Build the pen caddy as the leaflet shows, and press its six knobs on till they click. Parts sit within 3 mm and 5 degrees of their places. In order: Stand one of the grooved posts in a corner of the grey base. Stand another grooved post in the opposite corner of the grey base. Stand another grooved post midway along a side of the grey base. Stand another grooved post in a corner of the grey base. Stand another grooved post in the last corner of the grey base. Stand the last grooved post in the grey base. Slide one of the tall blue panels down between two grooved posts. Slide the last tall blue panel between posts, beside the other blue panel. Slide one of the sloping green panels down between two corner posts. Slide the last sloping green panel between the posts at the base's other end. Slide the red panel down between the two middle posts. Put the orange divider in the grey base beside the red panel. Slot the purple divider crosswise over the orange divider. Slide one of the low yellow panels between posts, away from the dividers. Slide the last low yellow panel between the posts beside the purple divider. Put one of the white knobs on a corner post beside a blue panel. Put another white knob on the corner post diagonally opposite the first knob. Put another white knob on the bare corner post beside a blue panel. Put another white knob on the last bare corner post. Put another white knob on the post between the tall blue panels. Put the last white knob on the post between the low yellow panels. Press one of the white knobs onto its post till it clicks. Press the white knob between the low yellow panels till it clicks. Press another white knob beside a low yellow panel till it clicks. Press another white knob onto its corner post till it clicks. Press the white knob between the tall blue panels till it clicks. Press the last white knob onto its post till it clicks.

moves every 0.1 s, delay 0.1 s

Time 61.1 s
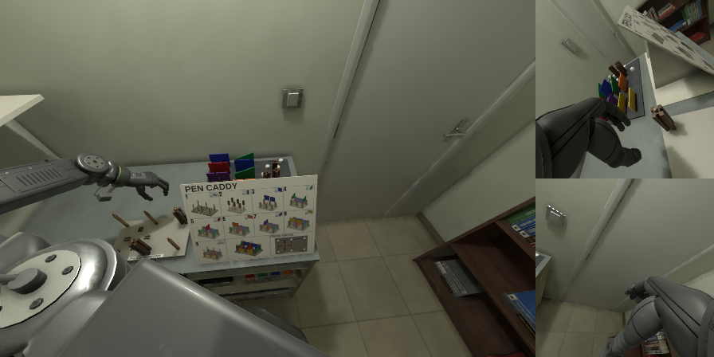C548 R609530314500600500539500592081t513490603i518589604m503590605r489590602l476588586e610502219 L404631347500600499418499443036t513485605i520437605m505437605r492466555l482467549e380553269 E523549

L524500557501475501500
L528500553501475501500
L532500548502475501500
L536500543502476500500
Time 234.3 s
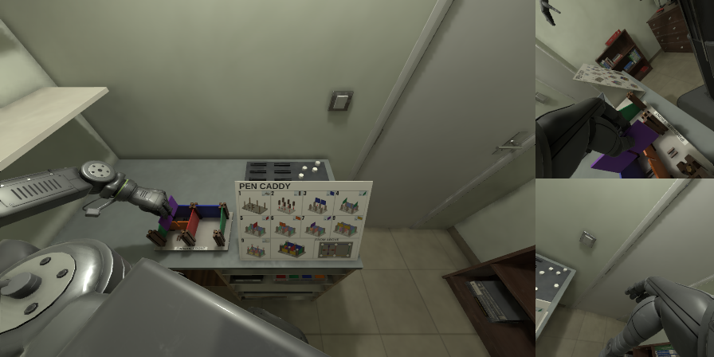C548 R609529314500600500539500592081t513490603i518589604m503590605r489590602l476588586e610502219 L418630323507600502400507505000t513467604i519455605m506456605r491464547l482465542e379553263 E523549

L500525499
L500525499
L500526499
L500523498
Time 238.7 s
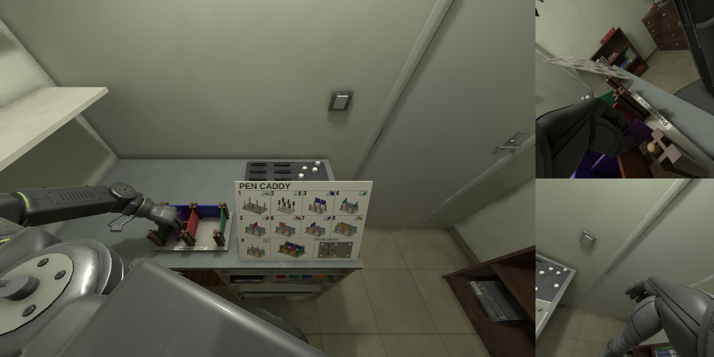C548 R609529314500600500539500592081t513490603i518589604m503590605r489590602l476588586e610502219 L418652323507600503401507508000t513467604i520455605m506456605r491464547l482465542e382557277 E523549

hold
L500501499
L500501499500500501500
L500501499
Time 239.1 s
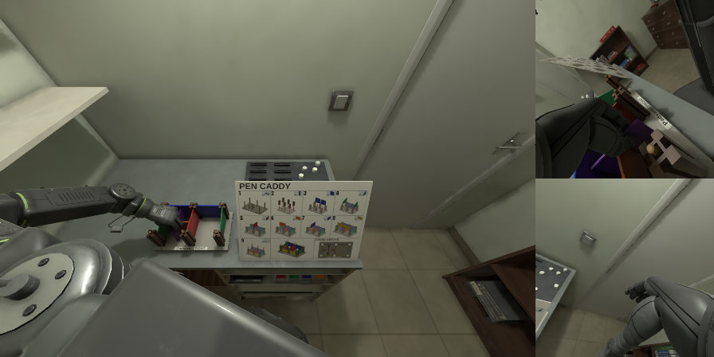C548 R609529314500600500539500592081t513490603i518589604m503590605r489590602l476588586e610502219 L418653323507600503400506507000t513467604i520455605m506456605r491464547l482465542e382557277 E523549

hold
L500500498500500500500
hold
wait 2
L501499499t500494498i500503499m499503498
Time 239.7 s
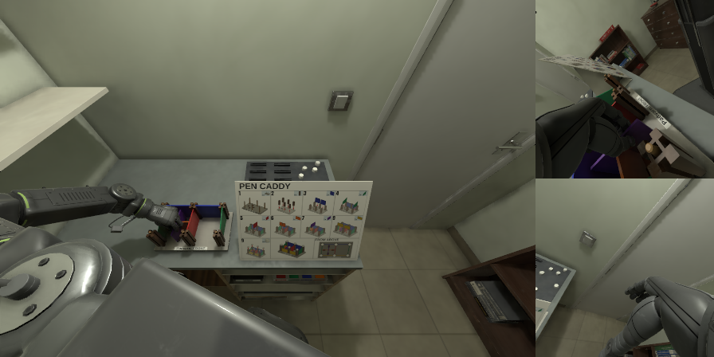C548 R609529314500600500539500592081t513490603i518589604m503590605r489590602l476588586e610502219 L418653323506600503400506507000t513467604i520455605m506456605r491464547l482465542e382557277 E523549

Lt501500500i500501500m500501500
Lt500501500i500499500m500499500
Lt500501500i500498500m500498500
Lt500502500i500497500m500497500
L500497498t500502500i500497500m500497500
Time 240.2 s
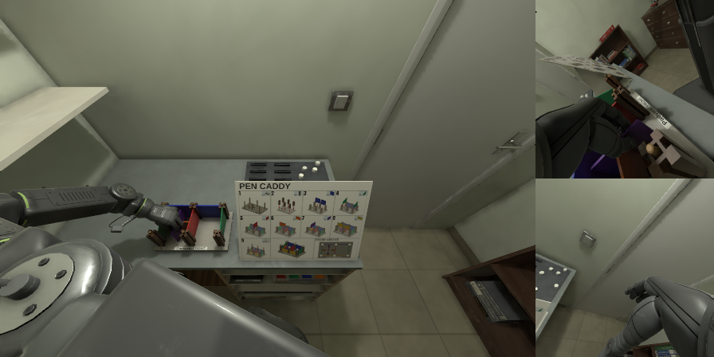C548 R609529314500600500539500592081t513490603i518589604m503590605r489590602l476588586e610502219 L418653323506600503400506507003t513469604i520453605m505454605r491464547l482465542e382557277 E523549

L500488498t500508500i500493500m500491500r500501503l500501503
L500476499t500506500i500493500
L501460499t500505500r500502506l500502505
L500449499r500500504l500501502
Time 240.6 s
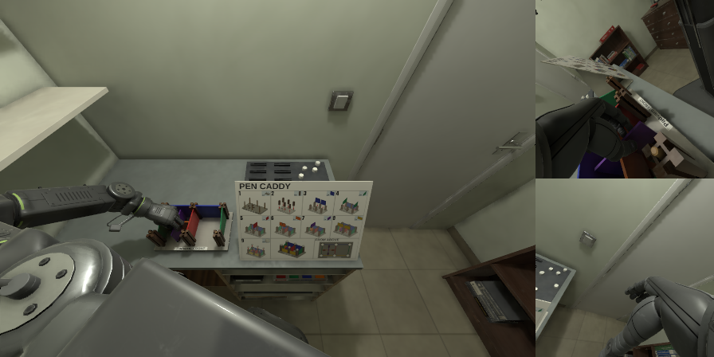C549 R609529314500600500539500592081t513490603i518589604m503590605r489590602l476588586e610502219 L419650323506600503400506507015t513475604i520447605m505447605r491465549l482466544e381556274 E523549

L500450498r500500502
L500459498r500500502l501500501
L500474499
L500487499
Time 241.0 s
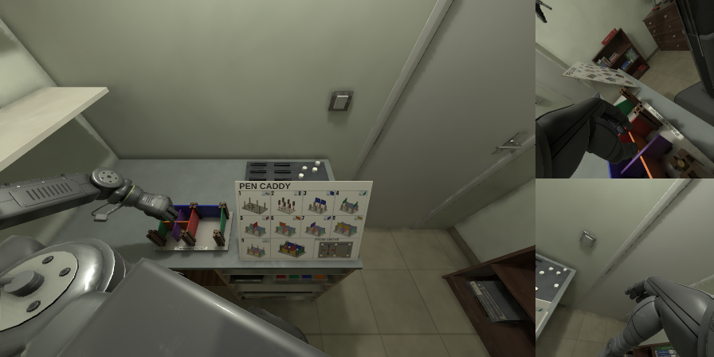C548 R609529314500600500539500592081t513490603i518589604m503590605r489590602l476588586e610502219 L418635323506600504400506507019t513476604i520445605m505445605r491466552l481467547e379553266 E523549

Lr500500502l500500501
Ll500500501
Ll500500501
Ll500500501
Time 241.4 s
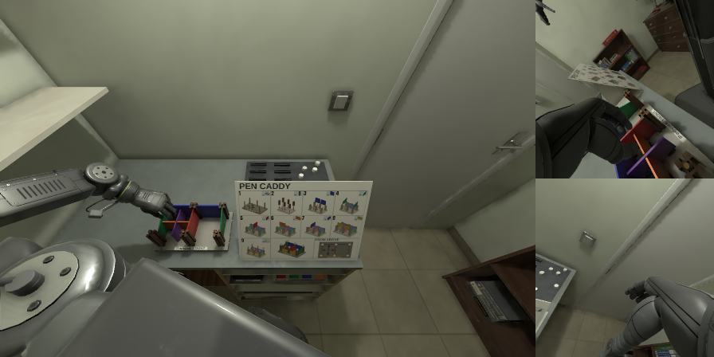C548 R609529314500600500539500592081t513490603i518589604m503590605r489590602l476588586e610502219 L418632323506600503400506507019t513476604i520445605m505445605r491466555l482467548e379553264 E523549

Ll500500501 B498502496
B493508485
B487518468
B481527452
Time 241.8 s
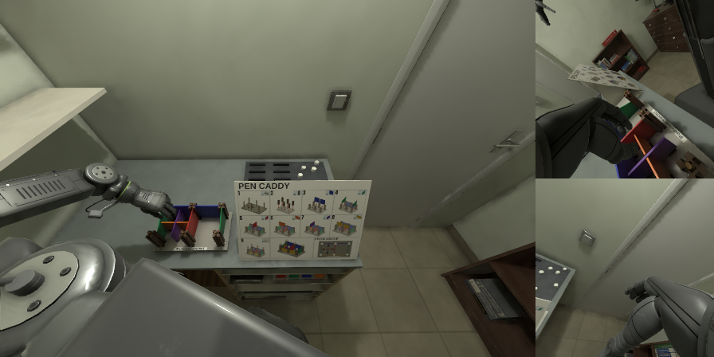C549 R609529314500600500539500592081t513490603i518589604m503590605r489590602l476588586e609502218 L418632323506600503400506507019t513476604i520445605m505445605r491466555l482467549e378553263 E523549

B476534440
B473538433
B472540431
B473539432
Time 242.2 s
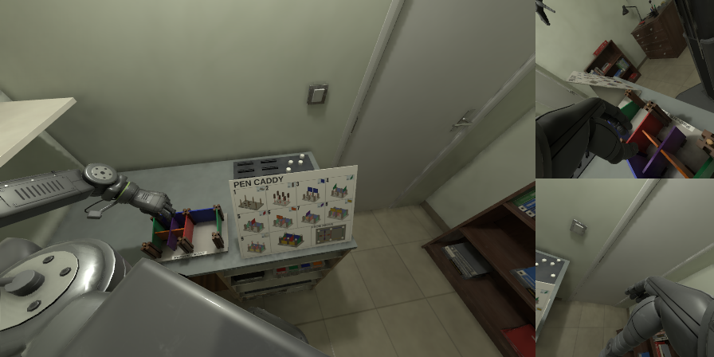C548 R609529313500600500539500592081t513490603i518589604m503590605r489590602l476588586e609502219 L418631323506600503400506507019t513476604i520445605m505445605r491466555l482467550e379553264 E523549

B475535438
B480529449
B485521463
B492511479
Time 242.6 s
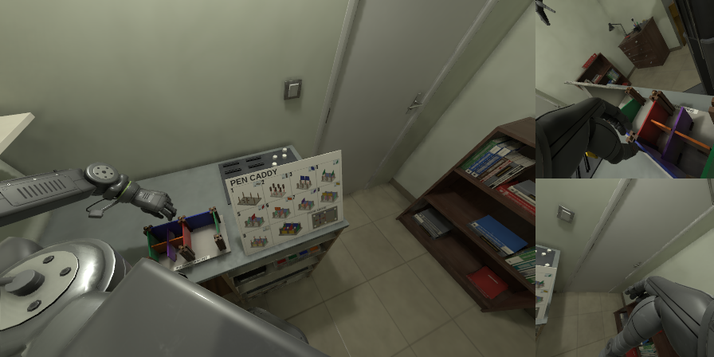C548 R610529314500600500539500592081t513490603i518589604m503590605r489590602l476588586e611502220 L419632324506600503400506507019t513476604i520445605m505445605r491466555l482467550e380553265 E523549

hold
hold
hold
hold
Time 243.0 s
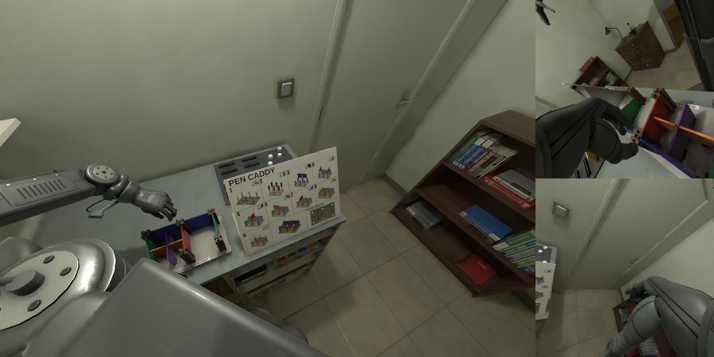C548 R610529314500600500539500592081t513490603i518589604m503590605r489590602l476588586e611502219 L419632323506600503400506507019t513476604i520445605m505445605r491466555l482467550e380553264 E523549

hold
hold
hold
hold
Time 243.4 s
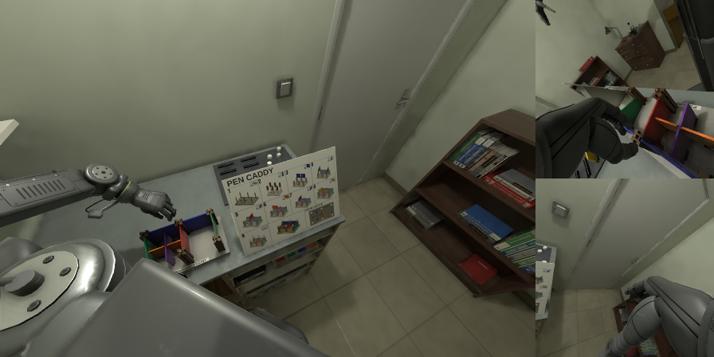C548 R609529314500600500539500592081t513490603i518589604m503590605r489590602l476588586e610502219 L418632323506600503400506507019t513476604i520445605m505445605r491466555l482467550e379553264 E523549

hold
L504499509500497500500
L506499519500492500500
L510499535499486500500
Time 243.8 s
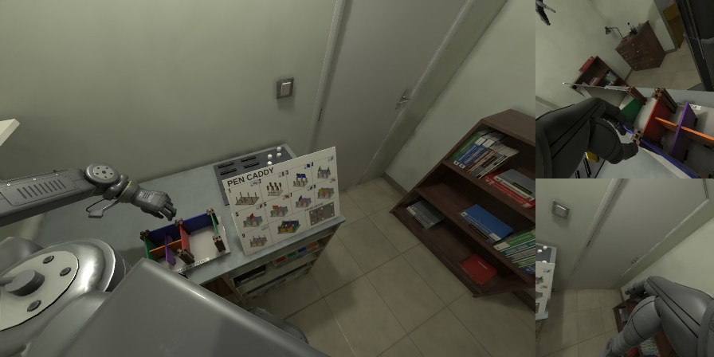C548 R609529314500600500539500592081t513490603i518589604m503590605r489590602l476588586e610502219 L419632324506600503400506507019t513476604i520445605m505445605r491466555l482467550e379553265 E523549

L514499548499482500500
L517499559499478500500
L520499565499476500500
L521499567500475500500
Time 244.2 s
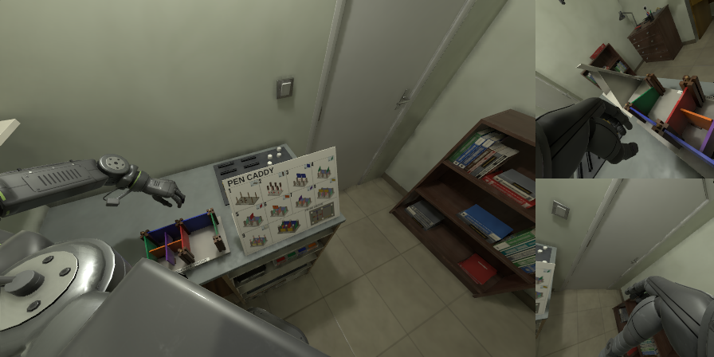C548 R609529314500600500539500592081t513490603i518589604m503590605r489590602l476588586e610502219 L422632338506600503401506489019t513477604i520445605m505445605r491466555l482467550e381554274 E523549

L521499567500475500500
L520499566500475500500
L520499565500475500500
L520499562500475501500
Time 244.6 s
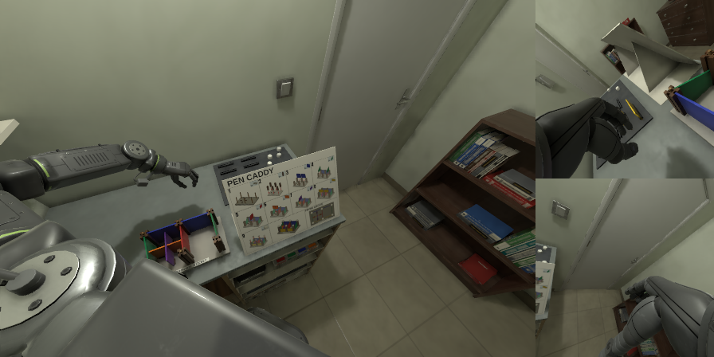C549 R609529314500600500539500592081t513490603i518589604m503590605r489590602l476588586e610502219 L429632360505600502408505462019t513476604i520445605m505445605r491466555l482467550e386556289 E523549

L521499558500474500500
L521500552500474500500
L522501546500474500500e526500534
L522502539500475500500
